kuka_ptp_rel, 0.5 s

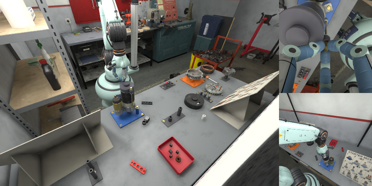R joints 14 -20 135 2 60 169, 243 -57 256, 0 0 -100, -100 6 0, 6, tips 0 -10 146, 10 6 146, -10 5 146. Torso joints 308. Base. Camera 802 -302 658, -64 41 -65, 55 84 -1

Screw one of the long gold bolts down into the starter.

GRIP(16.1)
SET_thumb({thumb_x 0.0, thumb_y -12.2, thumb_z 3.2})
SET_index({index_x 14.4, index_y 7.9, index_z 6.0})
SET_middle({middle_x -14.2, middle_y 9.3, middle_z 6.3})
